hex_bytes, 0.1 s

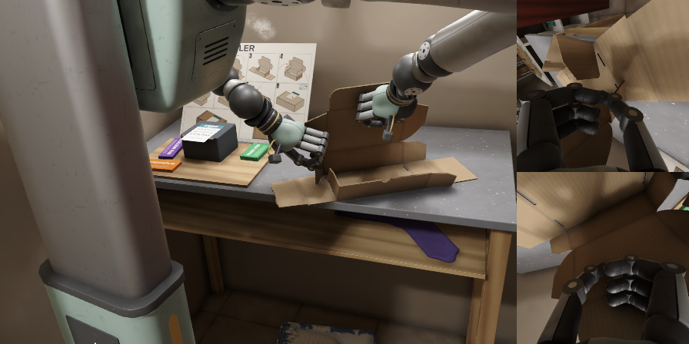R 249 441 1090, -8 68 73, -96 -25 13, 0, tips 0 0 145, 23 11 109, 0 11 108, -23 11 108. L 94 530 1067, 66 75 3, -66 57 49, 0, tips 0 0 145, 23 -11 108, 0 -12 108, -23 -11 108. Base. Camera 594, -4 45 89, 100 9 0

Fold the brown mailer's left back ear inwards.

85D7B28417B58C4829FFF800800800800800800800800800800800800800800800800800800FF2800800800800800800800800800800800800800800800
